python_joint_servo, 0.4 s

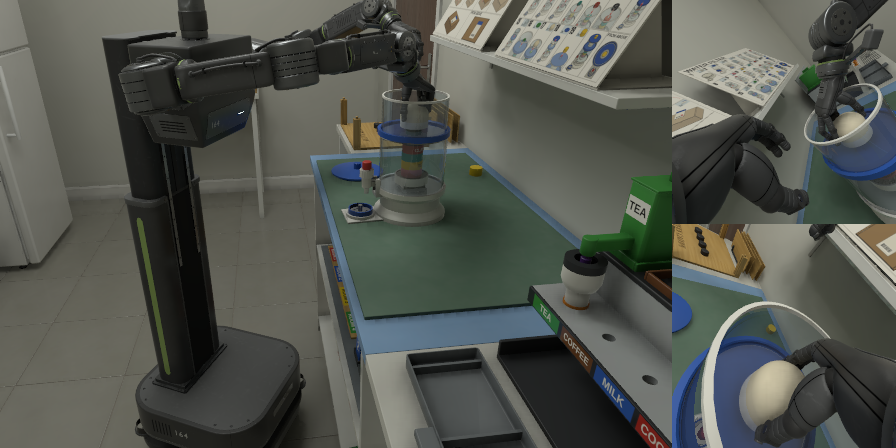R joints 100 -10 -93 57 98 -55 4, 540 219 283, 0 -1 -100, 45 89 -1, 69, tips 12 0 104, 20 84 106, 6 80 105, -8 34 55, -18 33 49. L joints -10 88 35 106 111 -58 -17, 482 378 394, 31 -20 -93, -78 50 -37, 48, tips 13 -9 104, 20 -69 105, 5 -70 105, -9 -34 56, -18 -33 50. Torso joints 740. Base. Camera 814 -1079 603, -32 84 -43, 94 35 -1
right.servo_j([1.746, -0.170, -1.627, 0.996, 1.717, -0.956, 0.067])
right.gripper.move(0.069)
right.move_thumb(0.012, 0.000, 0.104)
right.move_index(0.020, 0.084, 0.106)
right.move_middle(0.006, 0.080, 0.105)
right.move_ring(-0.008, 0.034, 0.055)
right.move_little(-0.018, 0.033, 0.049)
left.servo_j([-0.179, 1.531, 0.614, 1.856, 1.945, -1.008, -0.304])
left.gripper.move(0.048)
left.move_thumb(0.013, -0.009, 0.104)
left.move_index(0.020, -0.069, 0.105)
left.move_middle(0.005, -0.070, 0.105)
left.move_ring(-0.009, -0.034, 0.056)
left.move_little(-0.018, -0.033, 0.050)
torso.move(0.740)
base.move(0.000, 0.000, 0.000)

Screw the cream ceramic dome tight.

right.servo_j([1.816, -0.287, -1.688, 1.063, 1.267, -1.245, 1.208])
right.gripper.move(0.053)
right.move_thumb(0.012, 0.004, 0.105)
right.move_index(0.020, 0.082, 0.107)
right.move_middle(0.005, 0.078, 0.105)
right.move_ring(-0.008, 0.034, 0.052)
right.move_little(-0.017, 0.033, 0.047)
left.servo_j([-0.178, 1.534, 0.612, 1.854, 1.947, -1.007, -0.305])
